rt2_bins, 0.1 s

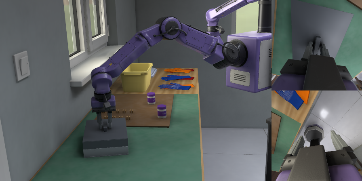R 513 -151 241, 0 0 -100, 0 -100 0, 94. L 249 756 88, 14 -7 -99, -50 -87 -1, 30. Base. Camera -914 1364 604, 80 -53 -28, -56 -83 -5

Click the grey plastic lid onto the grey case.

0 128 128 128 128 128 128 0 128 128 134 128 128 128 172 128 128 128
